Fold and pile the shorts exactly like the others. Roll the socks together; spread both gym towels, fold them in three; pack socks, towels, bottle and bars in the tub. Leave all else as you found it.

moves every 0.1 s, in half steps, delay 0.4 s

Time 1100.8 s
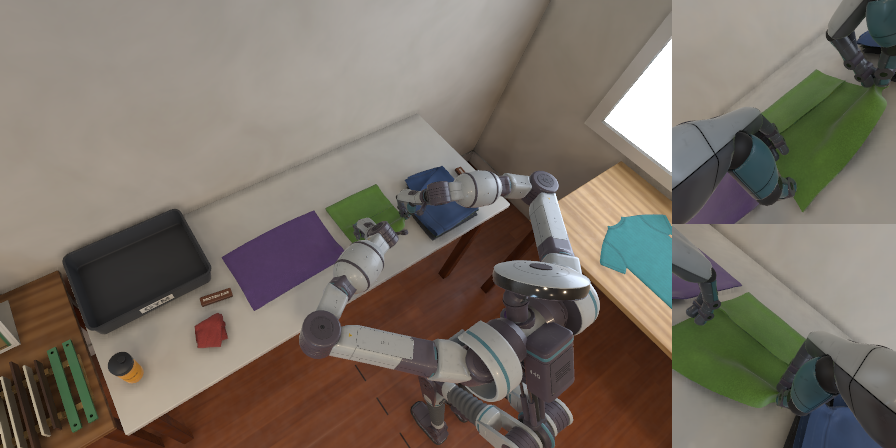C557 R606869505506600493433509574000t519544654i526563655m505562653e735822511 L564873471501600499544498410041t521473653i530411655m506412655e516807349

L506510492505500504500
L509512492504500501500
L508510494504500501500
L504506495
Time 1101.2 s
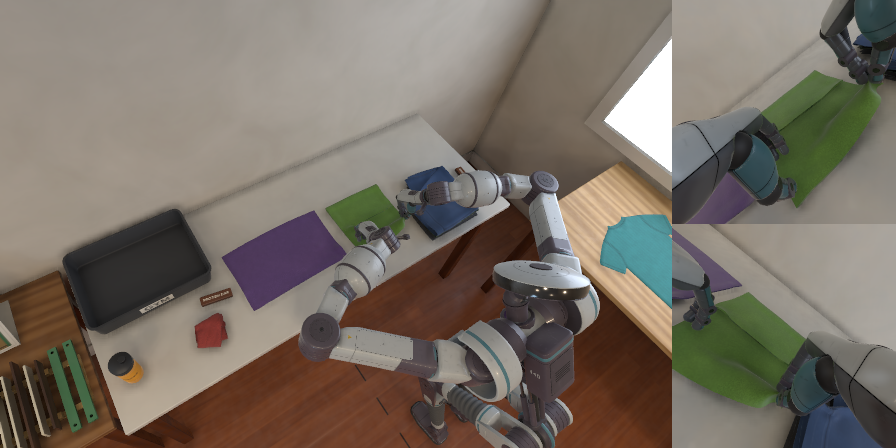C557 R606869505506600493433509574000t519544654i526563655m505562653e735822511 L566876469499600502544502410042t521473653i530411655m506411655e516808347

hold
hold
hold
L500504500
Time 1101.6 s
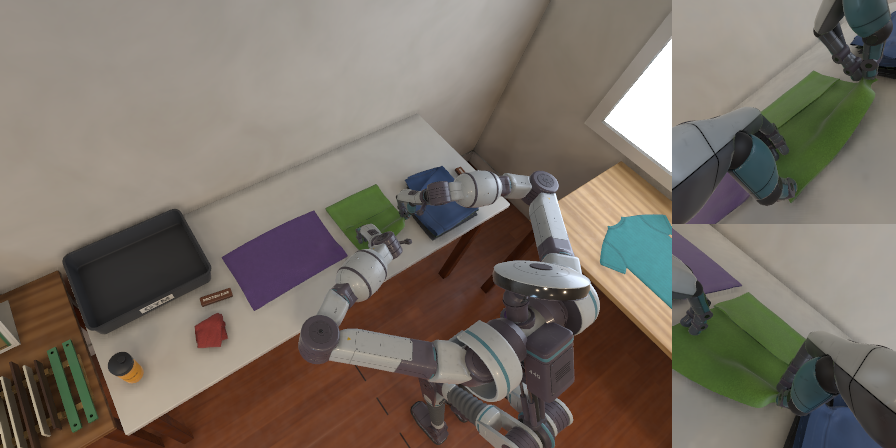C557 R607869505506600493433509574000t519544654i526563655m505562653e735822511 L567878468497600505544506410042t521473653i530411655m506411655e515810346

L500508500
L500510500
L500508500
L500508500
L500508500
